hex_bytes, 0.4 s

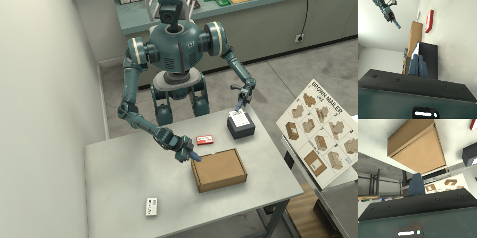R 5 1107 701, 65 75 -10, 15 0 99, 0. L 241 1206 1081, -49 13 -86, 6 99 12, 1. Base. Camera 1284, -6 76 65, 100 8 0

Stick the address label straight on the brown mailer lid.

800800800800800800FAE8235D97997F6818805FFF800800800
